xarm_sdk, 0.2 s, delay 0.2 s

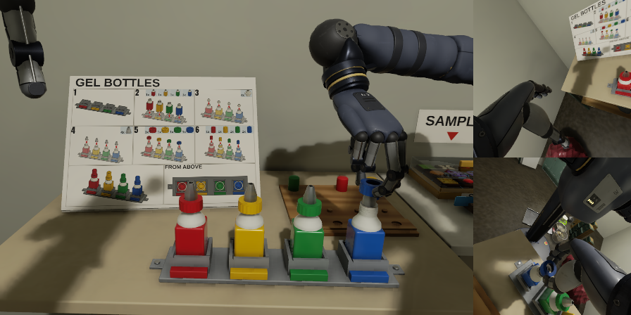R 378 -190 152, 0 0 -100, -90 44 0, 28, tips 15 25 124, 24 68 126, 7 67 125, -10 42 56, -22 42 51. L 523 227 323, 0 0 -100, -100 0 0, 96, tips 15 12 123, 21 -106 124, 4 -106 125, -13 -107 122, -28 -104 102. Base. Camera 201 323 351, 62 -72 -31, -75 -66 2
right.set_servo_cartesian([378.3, -190.3, 151.8, 179.8, 0.0, -116.1])
right.set_gripper_position(250)
right.move_thumb(14.7, 24.5, 124.1)
right.move_index(23.7, 68.3, 125.6)
right.move_middle(6.7, 67.3, 125.1)
right.move_ring(-10.5, 42.4, 55.8)
right.move_little(-21.9, 41.7, 50.7)
left.set_servo_cartesian([523.1, 226.6, 323.0, 180.0, 0.0, -90.0])
left.set_gripper_position(850)
left.move_thumb(15.1, 12.0, 123.1)
left.move_index(21.1, -105.7, 124.2)
left.move_middle(4.0, -106.2, 125.3)
left.move_ring(-12.5, -106.9, 121.5)
left.move_little(-28.1, -104.4, 102.2)
base.move(0.0, 0.0, 0.0)

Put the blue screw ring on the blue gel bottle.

right.set_servo_cartesian([378.5, -190.0, 129.0, 179.8, 0.1, -116.2])
right.set_gripper_position(121)
right.move_thumb(16.3, 41.6, 120.0)
right.move_index(22.6, 59.3, 123.5)
right.move_middle(6.3, 59.0, 122.3)
right.move_ring(-10.5, 42.3, 55.6)
right.move_little(-21.4, 41.7, 50.6)
left.set_servo_cartesian([523.0, 226.6, 323.0, 180.0, 0.0, -90.0])
